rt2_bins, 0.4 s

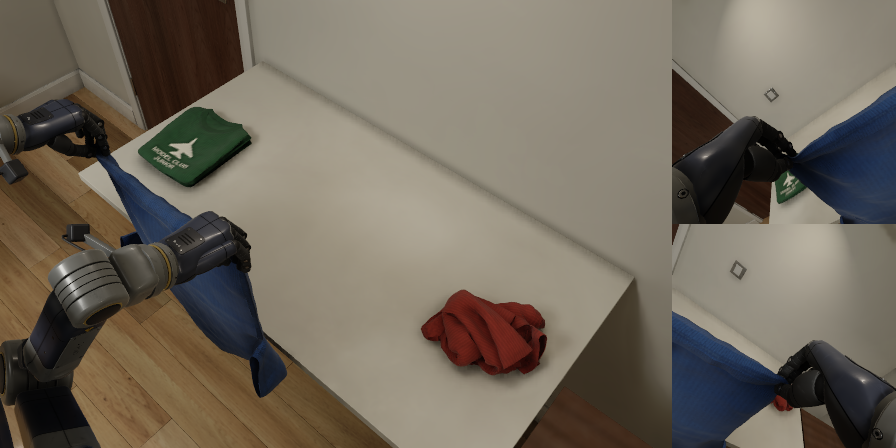R 422 -29 1194, 42 2 -91, 91 5 42, 0, tips 15 41 124, 21 54 126, 4 53 126, -12 47 122, -28 49 109. L 403 297 1194, 42 3 -91, -90 -6 -42, 0, tips 15 -43 124, 26 -52 125, 4 -54 126, -12 -47 122, -27 -49 109. Base. Camera 163 -514 1897, 45 46 -77, 71 -70 0

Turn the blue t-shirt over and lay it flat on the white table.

0 126 128 129 128 128 128 255 128 128 128 128 128 128 128 128 128 128 128 128 128 128 128 126 128 129 128 128 128 255 128 128 128 128 128 128 128 128 128 128 128 128 128 128 128 160 129 128
